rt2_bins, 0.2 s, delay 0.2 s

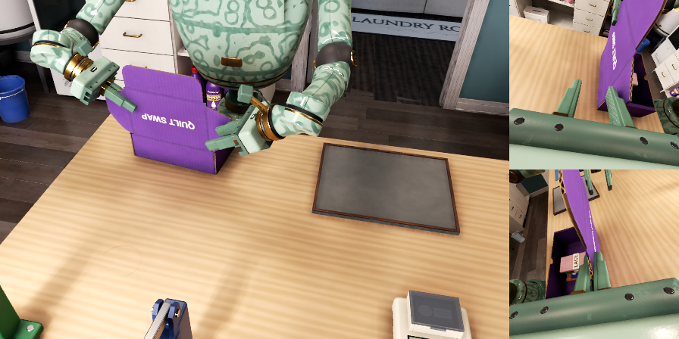R 483 -147 1033, 9 86 -50, 99 -14 -6, 2. L 555 67 1024, -18 -85 -50, -98 17 7, 39. Base. Camera 1326 294 1588, -76 -15 -63, -20 98 1

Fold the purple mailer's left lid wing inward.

0 128 128 128 128 128 128 255 123 128 129 128 128 128 164 128 128 128
